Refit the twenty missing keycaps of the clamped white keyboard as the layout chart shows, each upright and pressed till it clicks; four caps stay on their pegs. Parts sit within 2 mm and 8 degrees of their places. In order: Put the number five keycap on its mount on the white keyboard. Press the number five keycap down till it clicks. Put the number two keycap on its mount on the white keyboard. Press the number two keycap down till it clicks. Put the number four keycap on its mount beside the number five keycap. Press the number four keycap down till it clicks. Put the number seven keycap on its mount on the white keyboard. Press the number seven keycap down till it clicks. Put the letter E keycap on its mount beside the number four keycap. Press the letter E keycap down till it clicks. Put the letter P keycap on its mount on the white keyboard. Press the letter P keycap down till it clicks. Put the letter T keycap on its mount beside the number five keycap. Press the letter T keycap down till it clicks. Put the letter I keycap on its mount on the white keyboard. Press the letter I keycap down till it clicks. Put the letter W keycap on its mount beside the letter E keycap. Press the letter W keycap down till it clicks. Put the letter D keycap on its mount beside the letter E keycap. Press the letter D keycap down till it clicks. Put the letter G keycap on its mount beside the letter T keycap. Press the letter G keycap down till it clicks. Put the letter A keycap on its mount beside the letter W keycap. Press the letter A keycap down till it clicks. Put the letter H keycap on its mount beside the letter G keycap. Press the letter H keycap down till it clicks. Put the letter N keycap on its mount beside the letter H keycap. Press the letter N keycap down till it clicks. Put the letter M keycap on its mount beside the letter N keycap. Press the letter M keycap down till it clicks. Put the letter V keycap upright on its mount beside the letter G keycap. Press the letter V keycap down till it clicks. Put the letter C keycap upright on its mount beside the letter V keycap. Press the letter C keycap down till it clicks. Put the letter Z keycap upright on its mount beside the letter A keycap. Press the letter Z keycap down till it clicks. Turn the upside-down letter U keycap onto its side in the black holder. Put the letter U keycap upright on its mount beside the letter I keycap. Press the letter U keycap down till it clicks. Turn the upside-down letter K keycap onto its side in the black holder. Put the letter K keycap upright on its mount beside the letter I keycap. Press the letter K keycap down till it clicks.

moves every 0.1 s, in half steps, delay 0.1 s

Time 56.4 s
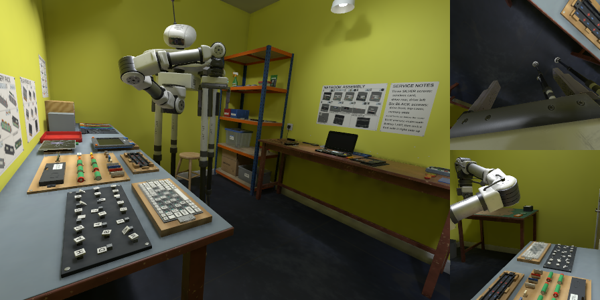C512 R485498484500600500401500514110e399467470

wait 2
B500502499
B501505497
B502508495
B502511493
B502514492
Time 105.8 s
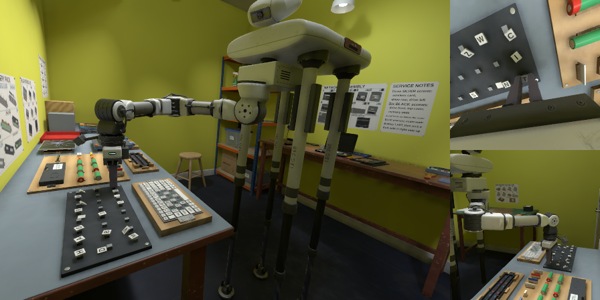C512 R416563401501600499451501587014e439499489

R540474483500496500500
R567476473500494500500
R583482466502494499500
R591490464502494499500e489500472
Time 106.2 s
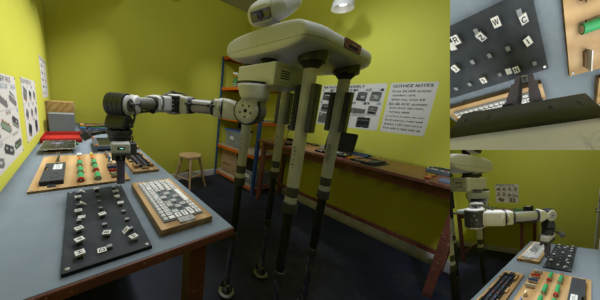C512 R426558397500600499449501586014e439496488

R593498463500494500500
R593502463499492498500
R593502463499492498500
R593504463500492500500
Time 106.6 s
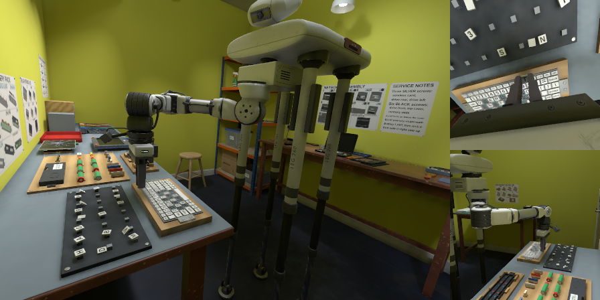C512 R444558390501600500445500583014e436496482

R591510464500494500500
R574516470500494500500
R552518480499496498500
R526520490
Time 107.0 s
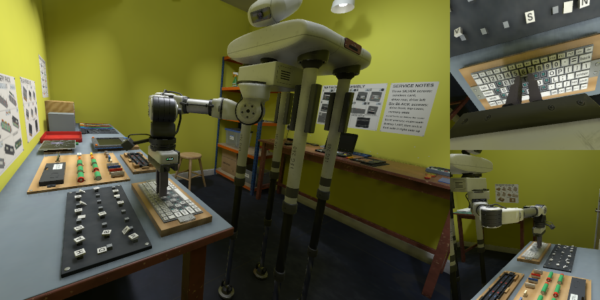C512 R461560384500600500441500581014e434497471

R509518496
R500512500
hold
hold
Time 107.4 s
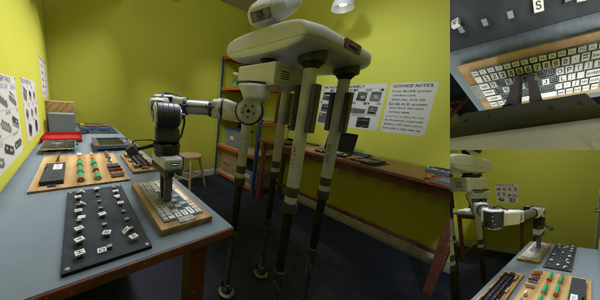C512 R463562383501600500441501581014e433498469

R500504500500500500510
hold
hold
hold
hold
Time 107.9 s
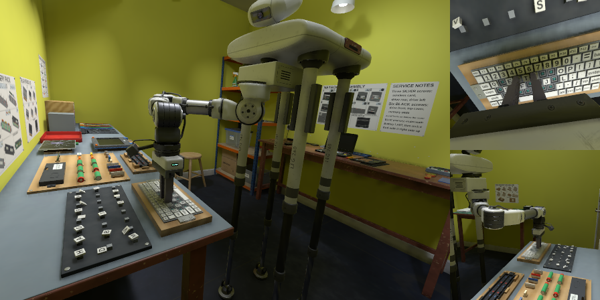C512 R463562383501600499441501581023e433498469

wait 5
R494498507503500501500e501500502
R490492512503500503500e498498505
R486492518506500504500
R482498522506500504500
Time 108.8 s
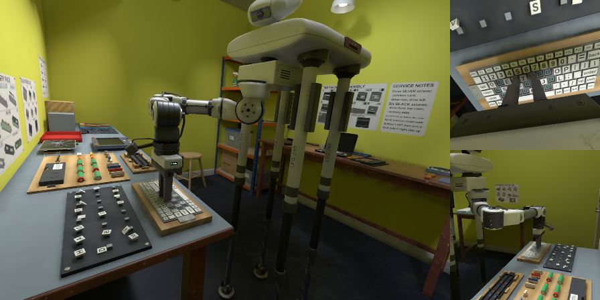C512 R462562384500600501441499580024e434498470

R487514516
R494526507
R501524502
hold
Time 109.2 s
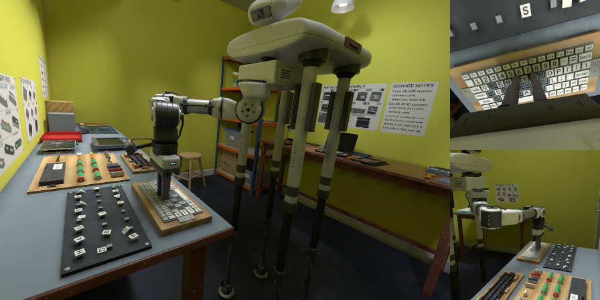C512 R460562387498600502441497580024e434498472

hold
R501504502
R496490501504498500500
R478480504503494501500
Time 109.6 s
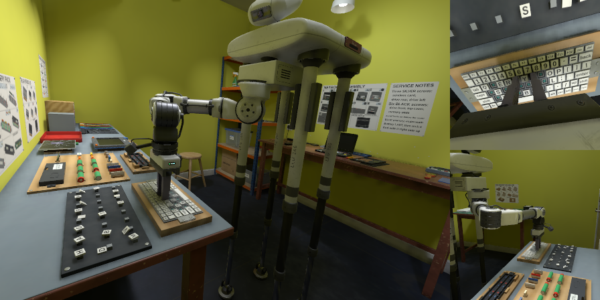C512 R460562387499600502441497581024e434498472

R453476507500490500500
R426480513499486498500
R405486514499484498500
R395492516499484498500
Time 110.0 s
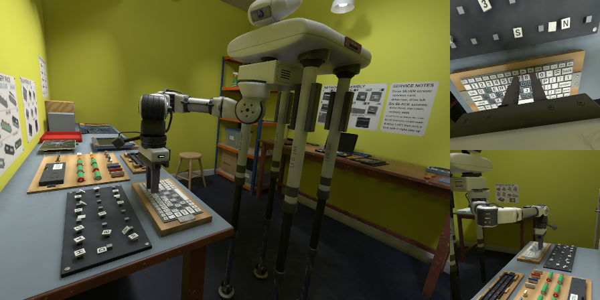C512 R449558388499600502435498576024e435495475

R392496515497484499500
R393500517497484499500e506506521
R393502517497482499500e502512512
R393506517500482500500
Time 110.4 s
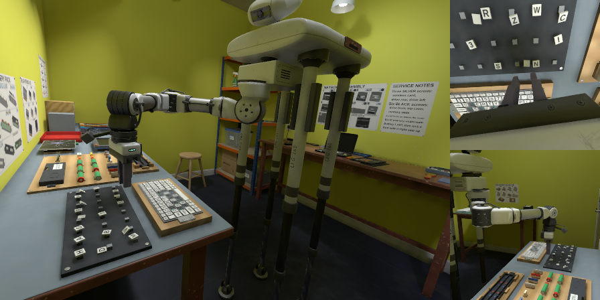C512 R428558391500600501426500568024e436495481

R397512515498484501500
R419520511498486501500
R441524509498490501500
R470526505500494500500
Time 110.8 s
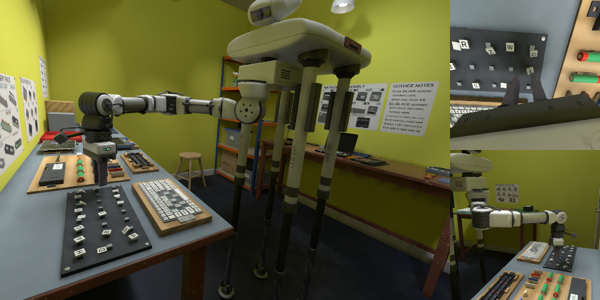C512 R409560394501600500419501559024e436497481

R488524502
hold
hold
R502500499
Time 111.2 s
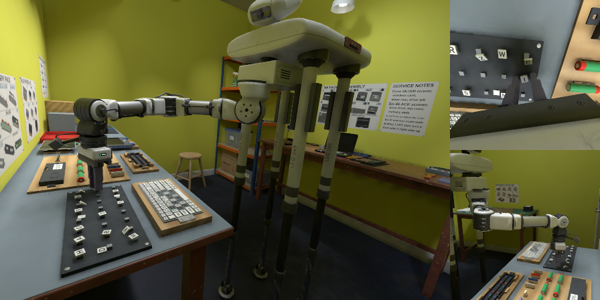C512 R406564394501600500419501558024e436499480

hold
hold
R500500500500500500487
hold
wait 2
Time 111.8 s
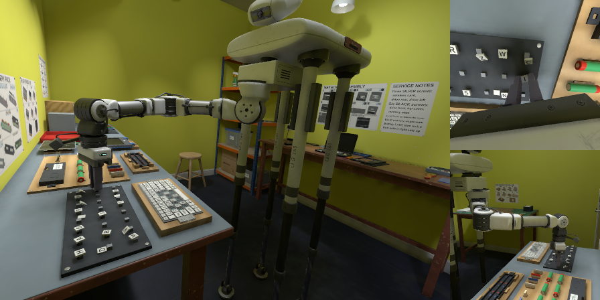C512 R406564394501600500419501558014e436499480

R500500500500500500496
R500492500
R504484499500500500496
R521476499500504500505
R542476499500508500500
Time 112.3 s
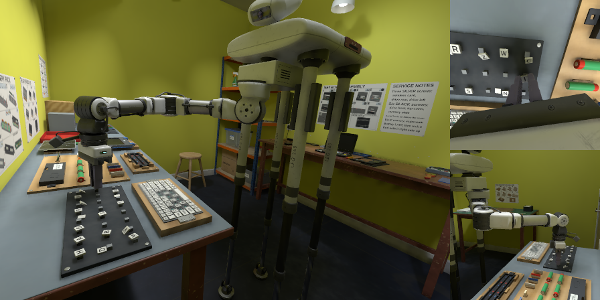C512 R407562394501600500419501558014e436498480

R568476498500514500500
R585482498500516500500
R596490498500516500500
R597498497500516500500
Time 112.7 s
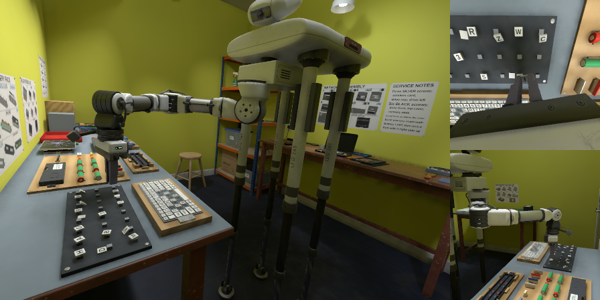C512 R421558394500600500425500566014e437496483

R597500497499518498500
R596502498501518497500e499508503
R596506498501516497500
R593510497500516500500
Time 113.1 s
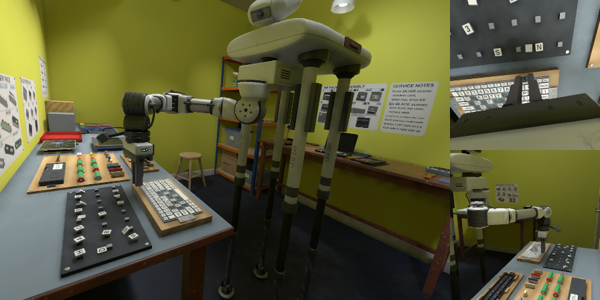C512 R441558394500600500433500574014e437496485

R576514497500514500500
R555518498499512498500
R528520500
R511520500
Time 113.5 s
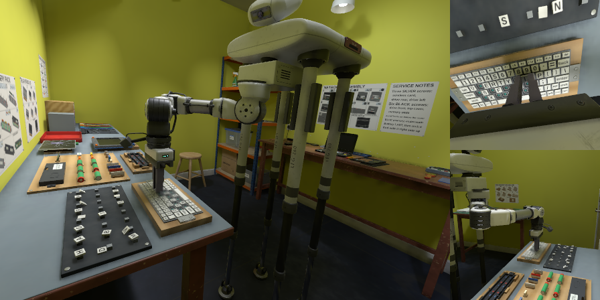C512 R455561394501600500440501580014e437497483

hold
hold
R500504500
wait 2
R500504500500500500510
hold
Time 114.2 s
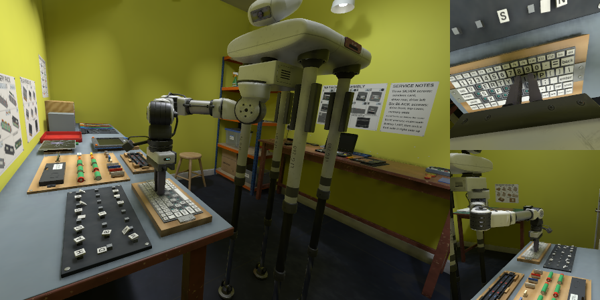C512 R455562394501600499440501580014e437498483

hold
hold
R498504501
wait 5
R495498504503500501500
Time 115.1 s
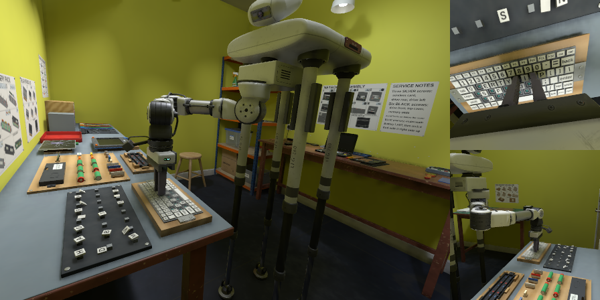C512 R455562394501600500441501580023e437498483

R491492510503500503500
R487492516506500504500
R484498521
R489514515503500503500
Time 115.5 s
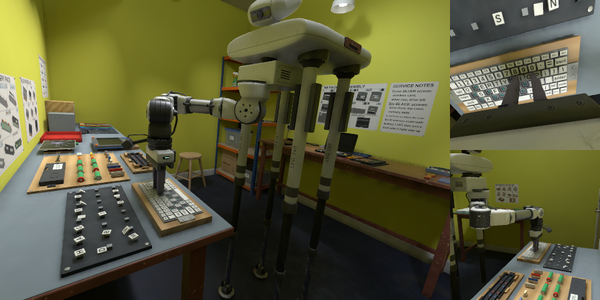C512 R454561396499600502441497580024e437497483

R494526507
R500524500
R500522500502500499500
hold
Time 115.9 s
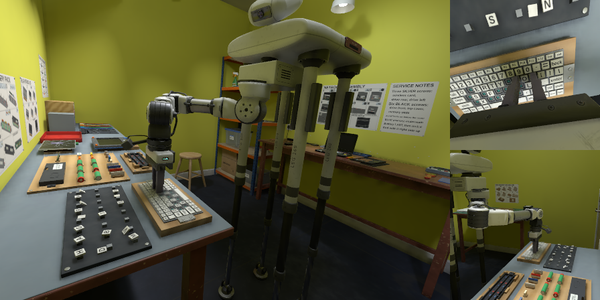C512 R453563397498600502441497580023e437497485

hold
R500504500
R496490500
R480480493
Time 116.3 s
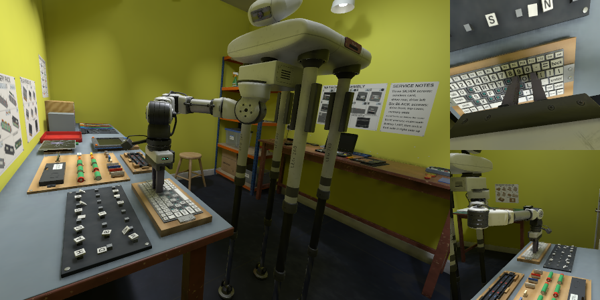C512 R452562397498600503441497580024e437497485

R458476484500498500500e496496491
R431480475
R413488469497500499500
R404492466497500499500
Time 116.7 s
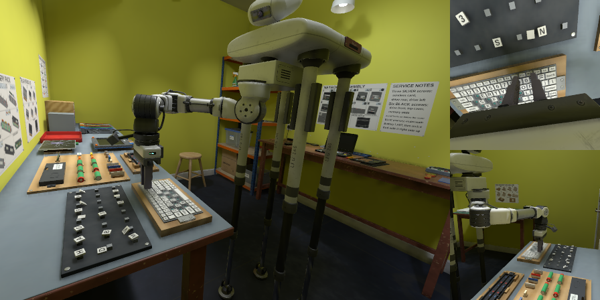C512 R442558393499600503440497580024e437496483

R403496464
R401498465497500499500
R403502464
R404508466
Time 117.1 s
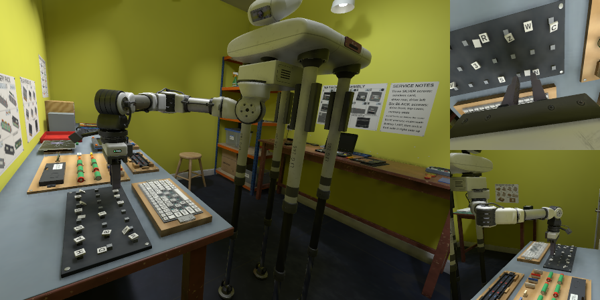C512 R423558386500600501440499580024e435495476

R406514467498498501500
R423520471
R445524480498500501500
R472526489498500501500
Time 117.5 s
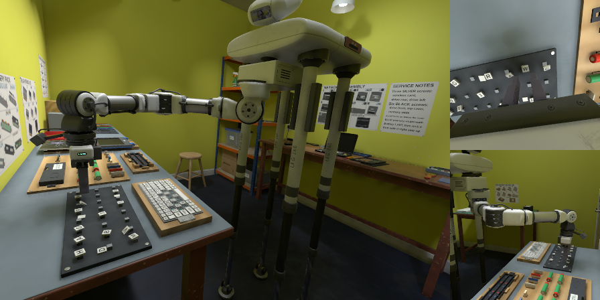C512 R406561380501600500439500580024e433497467

R490522495
R497514499
hold
hold
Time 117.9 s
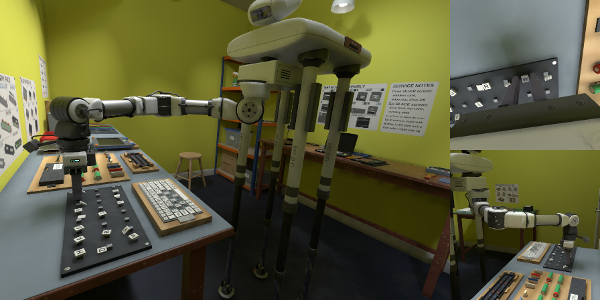C512 R404564379500600500439501580024e433499465

hold
R500500500500500500487
hold
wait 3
R501500502500500500495
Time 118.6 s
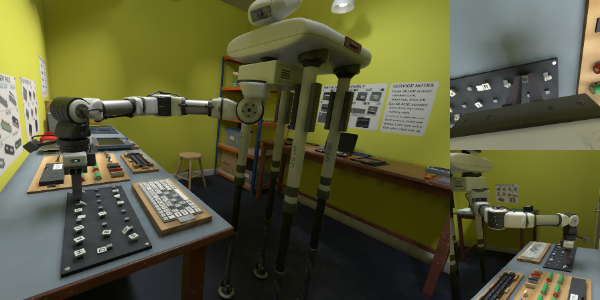C512 R403564379500600500439500580014e433499465

hold
R500492500
R504482499
R524474495
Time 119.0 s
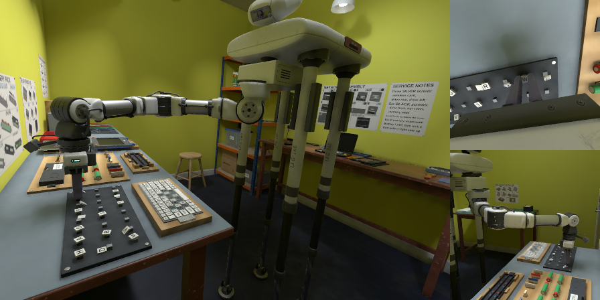C512 R404564379500600500439500580014e433499465

R549474494e500492513
R578478492e499496513
R599484490
R609488489
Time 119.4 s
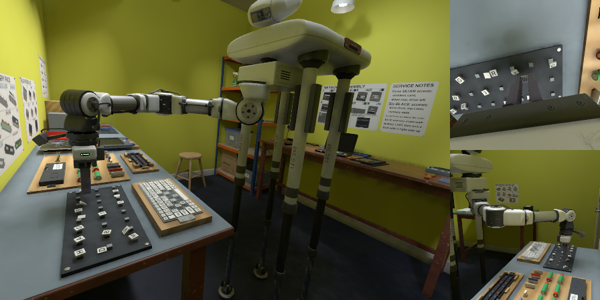C512 R412559378500600500439500580014e433497467

R611496488499502498500
R611500488
R611502488
R611500488
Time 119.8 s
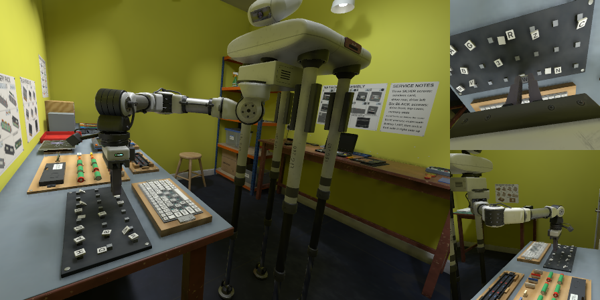C512 R434558376500600499440501580014e433496467

R611502488
R611506488
R607512489e497512458
R586516491
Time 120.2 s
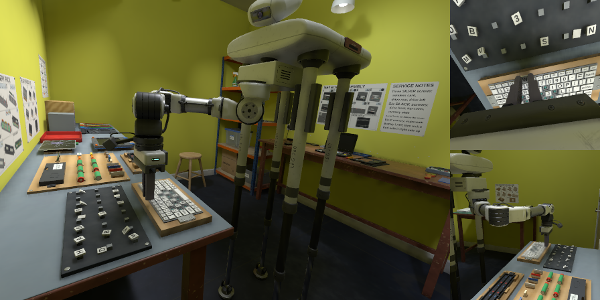C512 R457558374500600499440501580014e433496462

R562518494
R531518497
R512518498
R501512497
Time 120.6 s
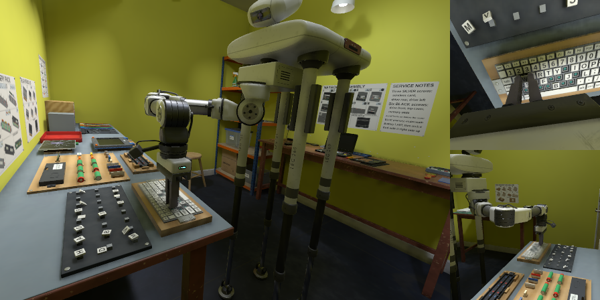C512 R470561373501600500440501580014e432498456

hold
hold
R500504500500500500510
hold
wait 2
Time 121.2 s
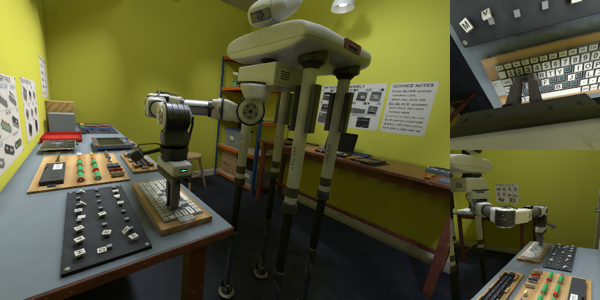C512 R471563373501600500440501580014e432499455

hold
hold
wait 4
R494498507503500501500
R490492512505500502500
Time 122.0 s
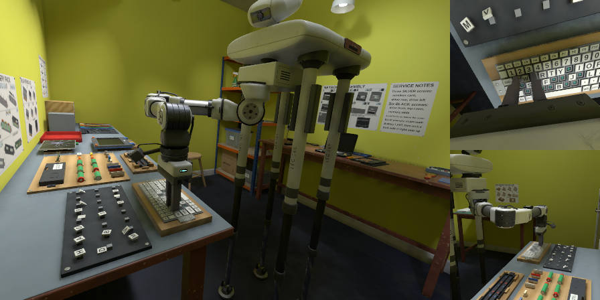C512 R471563373501600499440501580023e432499455

R486492518506500504500
R484498521506502504500
R489514515
R496526506
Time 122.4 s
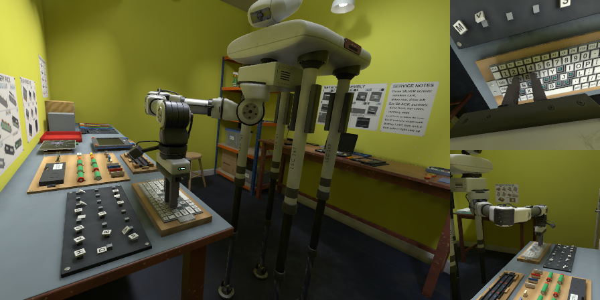C512 R468562376499600503441497580024e432497457

R500524500
hold
hold
R501504502
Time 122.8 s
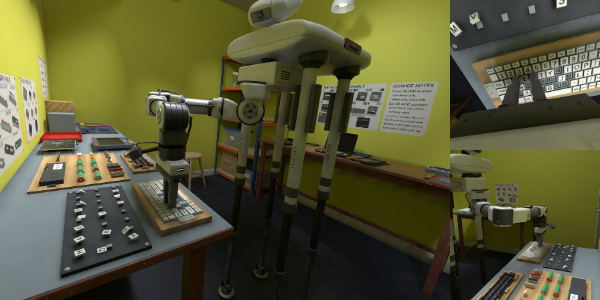C512 R468563376498600502441497581023e432497458

R497490499
R490480478
R478476453500500500500
R465480424497500499500
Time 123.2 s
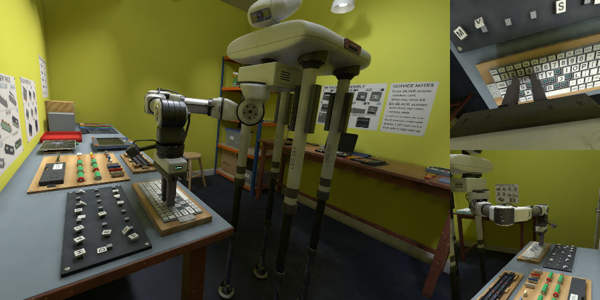C512 R467560374498600503441496581024e432496457

R453486404e502506433
R450492395497500499500
R450498395497500499500
R449506393
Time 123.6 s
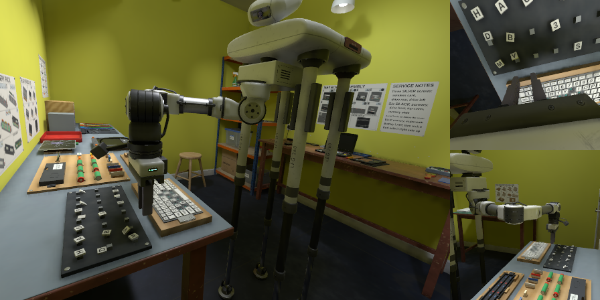C512 R458558355500600502441498581024e433496443

R450512397496500500500
R462520416
R472524442
R484528470498500501500
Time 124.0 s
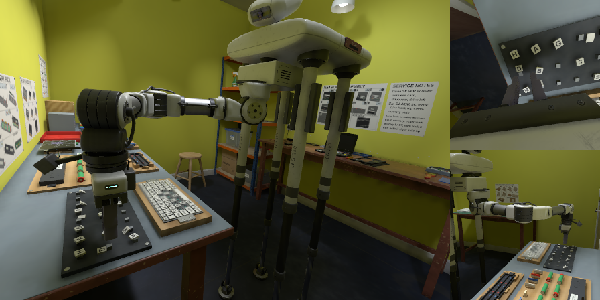C512 R449560336501600501441500581024e437498427

R493530488
R499524498
R500516500
R500508500
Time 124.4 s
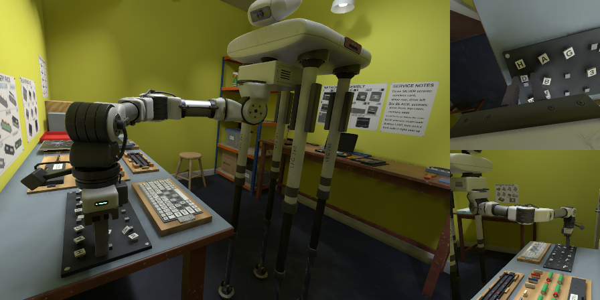C512 R448565334500600500441500581024e438500424

hold
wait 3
R500500500500500500487
hold
hold
